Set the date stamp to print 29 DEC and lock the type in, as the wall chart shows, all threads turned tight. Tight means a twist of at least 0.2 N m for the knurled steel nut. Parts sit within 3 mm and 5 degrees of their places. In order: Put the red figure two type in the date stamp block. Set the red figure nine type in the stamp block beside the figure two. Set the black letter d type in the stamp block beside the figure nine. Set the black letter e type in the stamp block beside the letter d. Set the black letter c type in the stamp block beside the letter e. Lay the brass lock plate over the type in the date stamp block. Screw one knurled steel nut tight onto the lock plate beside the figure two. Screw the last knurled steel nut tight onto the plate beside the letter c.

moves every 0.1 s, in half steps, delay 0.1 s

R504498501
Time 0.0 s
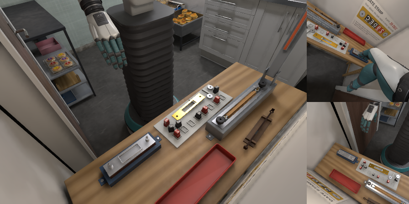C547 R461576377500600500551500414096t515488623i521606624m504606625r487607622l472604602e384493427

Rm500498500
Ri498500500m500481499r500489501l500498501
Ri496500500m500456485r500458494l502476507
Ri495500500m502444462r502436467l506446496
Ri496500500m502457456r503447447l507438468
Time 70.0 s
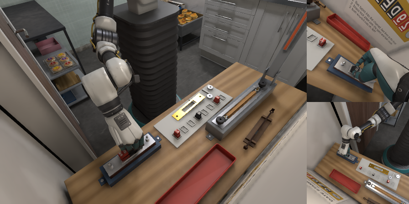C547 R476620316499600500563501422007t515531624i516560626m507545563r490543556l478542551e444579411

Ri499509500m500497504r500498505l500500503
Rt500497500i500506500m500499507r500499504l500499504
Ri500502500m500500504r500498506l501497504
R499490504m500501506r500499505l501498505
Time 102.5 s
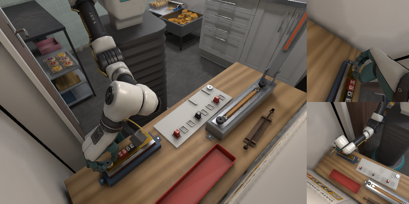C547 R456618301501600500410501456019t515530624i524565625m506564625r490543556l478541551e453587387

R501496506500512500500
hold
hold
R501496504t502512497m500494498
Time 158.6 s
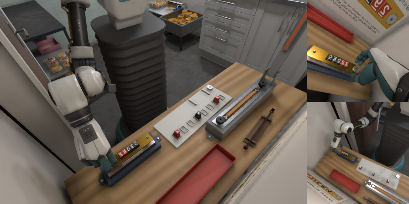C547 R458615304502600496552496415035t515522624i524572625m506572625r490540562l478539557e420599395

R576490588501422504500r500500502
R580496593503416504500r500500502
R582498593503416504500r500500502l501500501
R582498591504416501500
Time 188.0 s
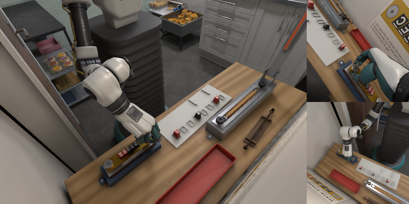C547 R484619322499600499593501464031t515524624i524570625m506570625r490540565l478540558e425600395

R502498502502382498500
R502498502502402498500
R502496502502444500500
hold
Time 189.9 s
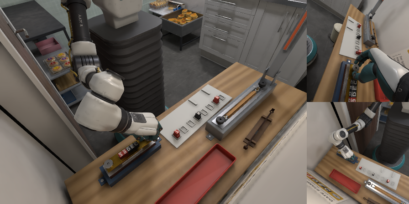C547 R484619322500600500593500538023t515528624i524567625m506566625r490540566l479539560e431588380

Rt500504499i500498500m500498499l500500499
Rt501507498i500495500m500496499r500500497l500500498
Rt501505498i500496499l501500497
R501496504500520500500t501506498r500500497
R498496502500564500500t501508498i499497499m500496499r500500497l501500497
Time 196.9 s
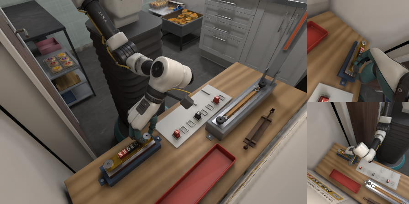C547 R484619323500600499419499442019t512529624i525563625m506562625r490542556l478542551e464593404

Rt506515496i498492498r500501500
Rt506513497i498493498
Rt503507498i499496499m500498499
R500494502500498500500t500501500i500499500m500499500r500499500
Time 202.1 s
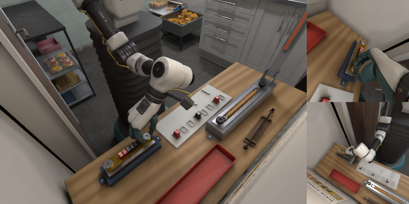C547 R484619323500600499418499443019t514528624i524563626m506562625r490543556l478542551e465593404

hold
R500494502502498500500t502509498i499495499m500497499
R500492502502490500500t500501500i500499500m500499500
R500492500500456500500t500498500i500502500m500502500
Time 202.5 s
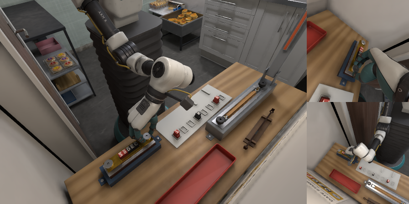C547 R484619323500600500418500442020t514528624i524563626m506562625r490543556l478542551e465593404

R500494502500418500500t500496500i500504500m500504500
R499494504500396500500t500495499i500508499m500507499r500499501l500499501
R498496502500390500500t501496500i500506500m500507500r500499502l500500503
R498496500498390500500t501499500i500503500m500504500r500498506l500498505
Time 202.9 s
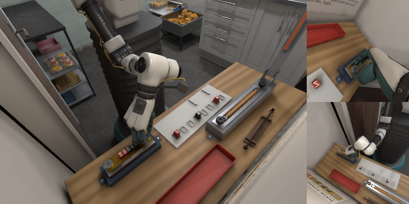C547 R484618323500600501462501407030t514523624i524569626m506567625r490542556l478541552e458599409

R500498500498390500500r500499504l500499503
R500498502500390500500r500497504l501498504
R500498502500390500500r500498503
R500496502500388498500r500499503l501499503
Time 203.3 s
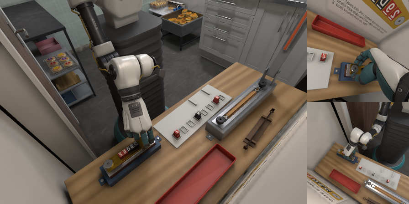C547 R484618322499600500538500407032t515523624i524570626m506570625r490540562l478540557e443604409

R500496502502388498500r500500502
R500496502502390500500r500500502l500500502
R500498502502390500500r500500502
R500498502502390500500
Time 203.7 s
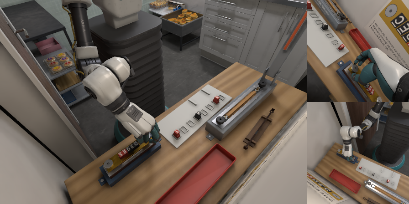C547 R484618322499600499592500460032t515523624i524570626m506570625r490539565l479539559e425600395

R500498502502388500500r500501501
R502498502502388500500
R502498502502396500500
R503496504502432498500
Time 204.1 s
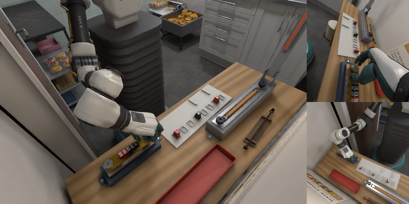C547 R484619322499600500596501527032t515523624i524570626m506570625r490540566l478539560e429590381

R501496504
R497498505500496500500
R496496503
hold
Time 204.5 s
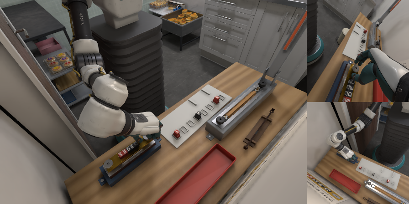C547 R484619322501600500584499555032t515523624i524570626m506570625r490540566l478539560e435585377

Rt500505500i500493499m500495500
hold
Ri500493500m500495500
Rt500504500i499500500m500495500
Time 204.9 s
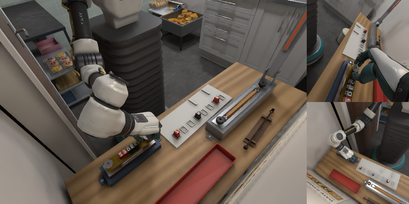C547 R484619322500600500584499554025t515527624i524566626m506567625r490540566l478539560e435585377

Rt500504500m500495500
Rt500499500m500497500
Rt501503499i500493499m500498499l500500499
Rt501508497i500491498m500496497r500500497l501500497
R498498502498524500500t501510497m500495497
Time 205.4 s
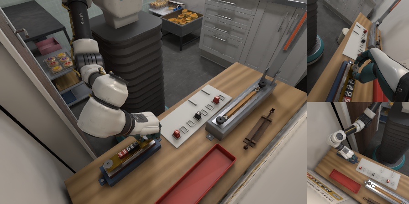C547 R484619322500600500584499554021t515528624i524566626m506564626r490540566l478539559e435585377

R498498502498568502500t501511497i499492498m500494497r500500497
R496496503500602502500t501511497r500500497l501500497
R496496503500616500500t501512497i498491498m499494498r500500497
R498496502498620498500
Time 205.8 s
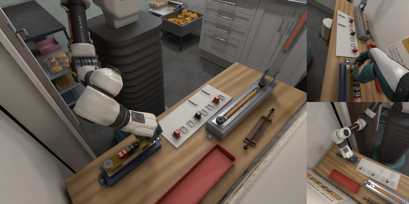C547 R484619322499600501600501508019t515530624i525565626m507563625r490540562l479539556e427591383

R500496502498620500500r500500497l500500498
R500496502498616500500l500500498
R500496502500614500500
R500496502498614500500i498491497r499501498l500501498
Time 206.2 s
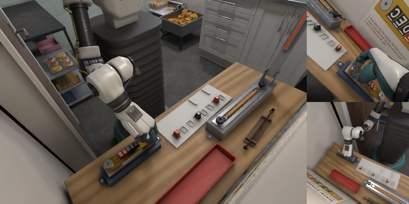C547 R484619322500600500573500432019t515529624i524564626m506563625r491540559l479539553e427602398

R500496502498612502500
R500496502500612502500
R500496502500616502500t502514496r500501499l500501499
R500496502500616502500
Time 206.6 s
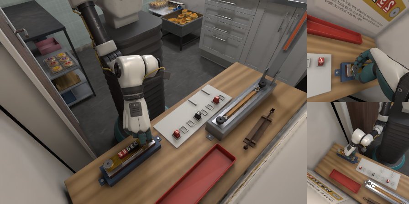C547 R484619323501600501503501400019t514529624i524564625m506562625r490540557l479540552e446604410

R502496502501618504500
R502496502501618504500m500496499r500502499l500501500
R502496502500618502500
R500496502498602502500
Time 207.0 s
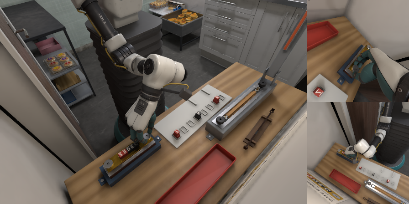C547 R484619323500600500429501429019t514529624i524563625m506563625r490542556l478541551e461597407

R500494502500560502500
hold
R498496502t505514497
R498496502500500500500
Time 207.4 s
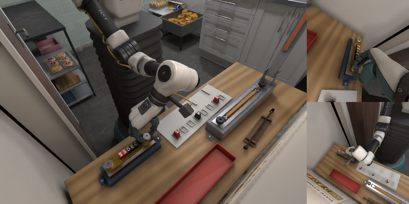C547 R484619323500600500409500460019t513529624i524563625m506563625r490543556l478542551e467589400

hold
Rt503512496i499493498m500496498
Rt501505498i499497499m500498499
R500494502500496500500t500499500i500501500m500501500
R500492502500464500500t500497500i500503500m500503500
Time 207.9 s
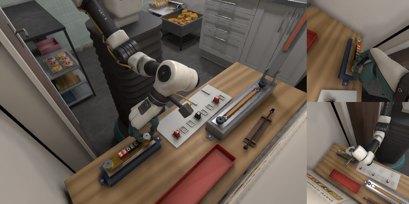C547 R484619323500600500409500460020t514528624i524564625m506563625r490543556l478542551e467589400

R500492502500426500500t500496500i500505500m500505500
R498494502500402500500t500495500i500505500m500507500r500500503l501498502
R499496504500396498500t500497500m500505500r500499504l501498503
R498498502500392500500t501499500r500498507l501498506
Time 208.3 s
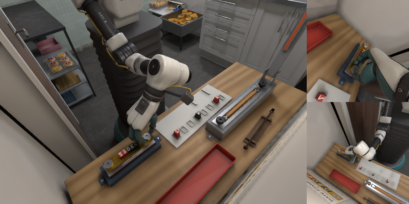C547 R484618323500600501433500425029t514524624i524568625m506567625r490543556l478541551e462596406

R498498502498392500500t501501500l500499505
R498498500498394500500m501500500r499500503l500499503
R500496500500394500500r500500502l500500502
R500496502500392500500r500500502l500500502
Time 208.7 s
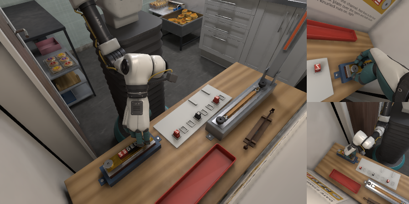C547 R484618322500600500503500400031t515524624i524570625m506570625r490541563l479539557e449603411

R500496502500392498500r500499503
R500498502500392498500r500500502
R500498502502392500500r500499501
R500498502502392500500
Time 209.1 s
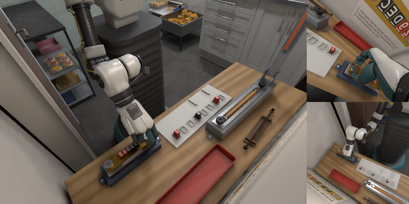C547 R484618322500600499563500423031t515524624i524570625m507570625r490540566l478539559e430603401

R500496502502392500500
R500498500502394500500
R502498500502394500500
R502498500502392500500
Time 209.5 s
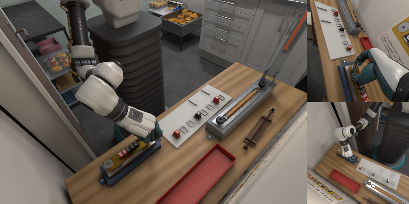C547 R484618322499600499600501496031t515524624i524570625m507570625r490540566l478539559e424594387

R502498502500394498500
R501496504500424498500
R501496506500466500500
hold
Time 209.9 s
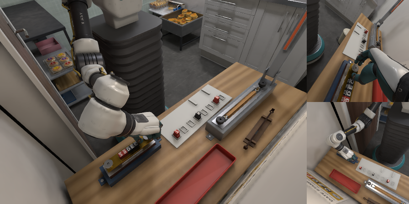C547 R484619322501600500580500560031t515524624i524570625m507570625r490540566l478539559e437584376

hold
hold
R500496502t500504500i500495500m500495500
hold
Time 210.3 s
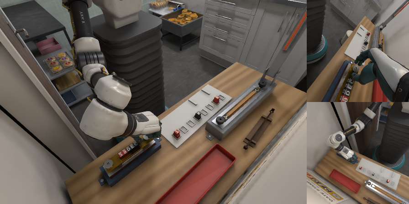C547 R484619322500600500578500562031t515524624i524570625m507570625r490540566l478539559e438583376

Rt500504500i500495500m500495500
R500496502t500504500i500499500m500495500
Rm500495500
Rt500501500i500497500m500499500
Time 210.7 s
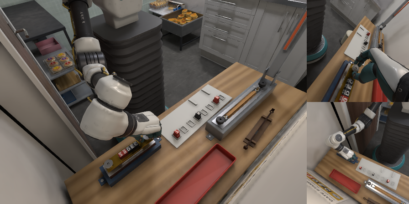C547 R484619322500600500578500562022t515528624i524566626m507565626r490540566l478539559e438583376

Rt500505498i499494498m499497498r500501499l501500499
Rt501509497i499492498m499495497r500500497l501500497
R498496502500518500500i499493498
R498496502500560500500t501509498i499493498r500500497
R498496502500598500500t501510498r500500497l501501498
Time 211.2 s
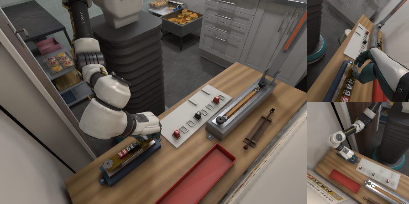C547 R484619322500600500583500555020t515530624i524565626m506563625r490540563l479539557e437584376

R497496505500614500500t501511497i498492497m500495498r500500497l501501498
R499496504500616500500t501512497i498491498r500500497l500501498
R500498502500616500500r500500497l500500498
R502496502498616500500t502511497l500500498
